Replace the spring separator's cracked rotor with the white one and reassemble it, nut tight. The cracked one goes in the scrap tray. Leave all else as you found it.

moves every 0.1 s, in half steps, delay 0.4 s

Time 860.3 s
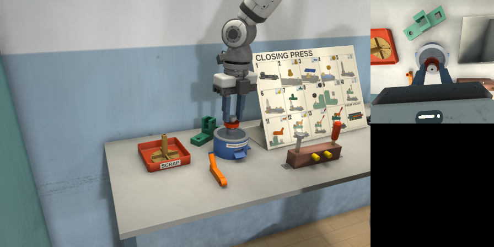C524 R536572432500600500587500549032e588443398

hold
R500498500500500500468
hold
hold
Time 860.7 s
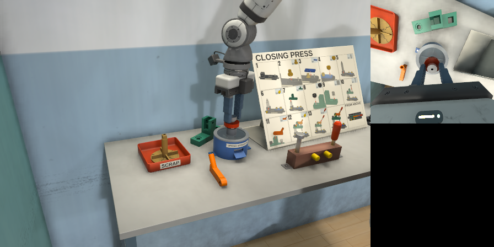C524 R536572432500600500574500567032e588443398

hold
hold
hold
R500500500500516500500
R500500500500544500500
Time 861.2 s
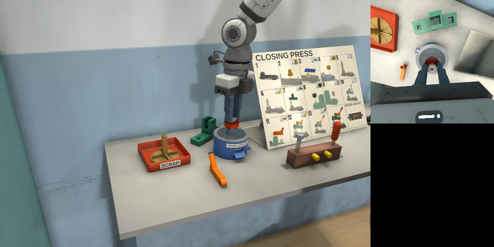C524 R536572432500600500574500567023e588443398

R500500500500572500500
R500500500500596500500
R500500500498610500500
R500500500498614502500
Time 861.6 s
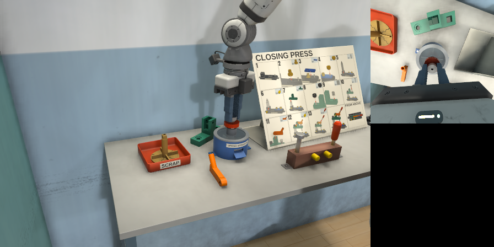C524 R536572432500600500580500561022e588443398

R500500500500614502500
R500500500500614502500
R500500500500614502500
R500500500500616502500
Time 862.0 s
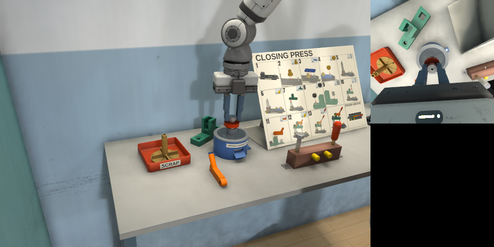C524 R536572432500600500600500495022e588443398

R500500500500616502500
R500500500500614502500
R500500500500614502500
R500500500500614502500
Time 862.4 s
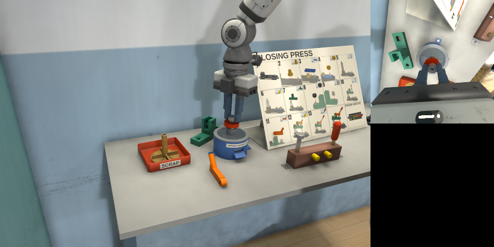C524 R536572432501600500564500423022e588443398

R500502500500614502500
R500502500500614502500
R500502500500616502500
R500502502500616502500
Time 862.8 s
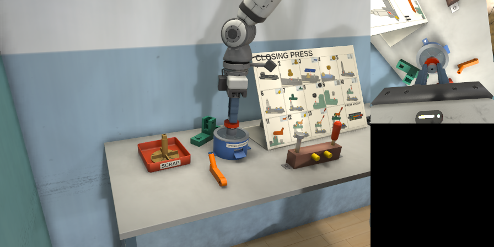C524 R537572432501600500486500401022e588443398

R500502502500614502500
R500502502500614500500
R500502502500614500500
R500502502500614502500
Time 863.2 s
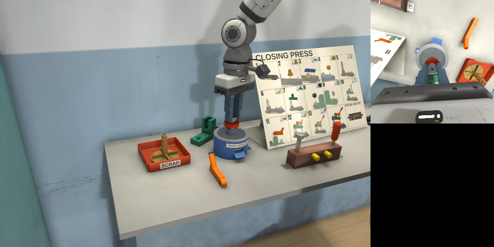C524 R536572431500600500417500444022e588443398

R500502502500614502500
R500502502500616500500
R500502502500616502500
R500502502500614502500
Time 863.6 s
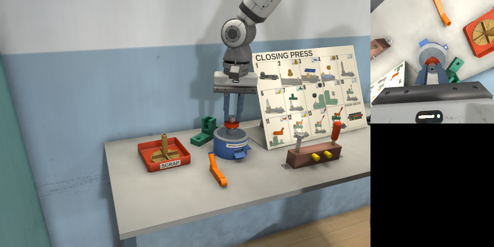C524 R536572431500600500403500523022e588443398

R500502502500614500500
R500502502500614500500
R502502500500596500500
R502502500500562500500
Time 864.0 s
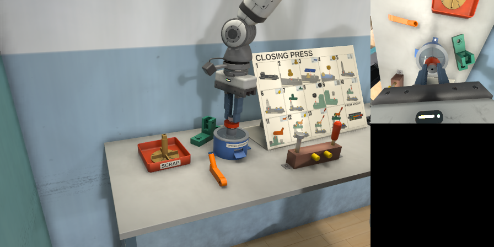C524 R536572431500600500452500588022e588443398

R502502500500532500510
hold
hold
hold
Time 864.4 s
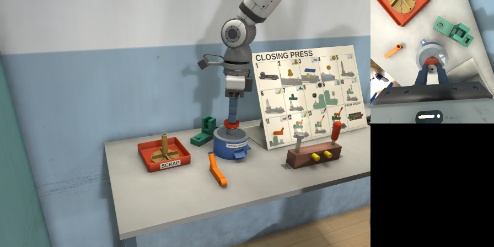C524 R536572432500600500523500597022e588443398

R500498500500484500500
R500498500500458500500
R500500500500428500500
R500500500500402500500
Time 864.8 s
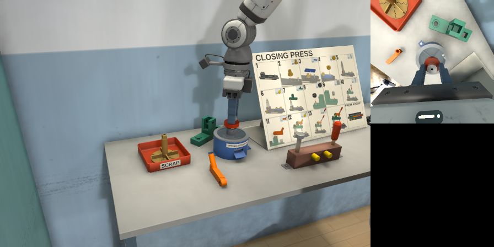C524 R537572432500600500531500595032e588443398

R500500500500390500500
R500500500500386500500
R500500500500386500500
R500500500500386500500
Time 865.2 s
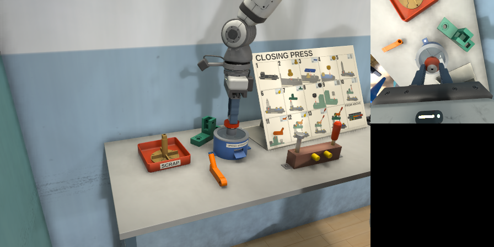C524 R537572432500600500494500600032e588443398

R500498500500386500500
R500500500502386500500
R500500500502384500500
R500500500500384500500
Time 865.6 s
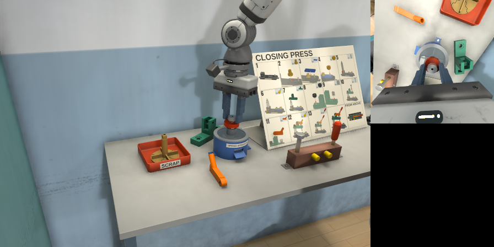C524 R536572432500600500423500564032e588443398

R500498500500386500500
R500500500500386500500
R500500500500386500500
R500500500500386500500
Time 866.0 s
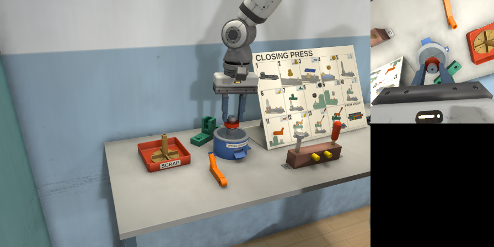C524 R536572432500600500401500486032e588443398

R500500500502386500500
R500500500502384500500
R500500500502384500500
R500498500500386500500
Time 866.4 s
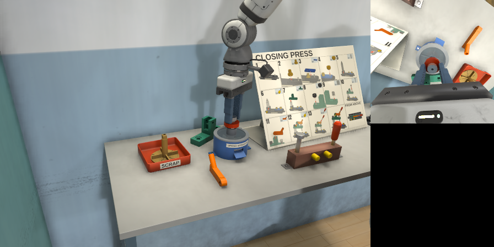C524 R536572432500600500444500417032e588443398

R500498500500386498500
R500500500502386500500
R500500500502386500500
R502500500500386500500
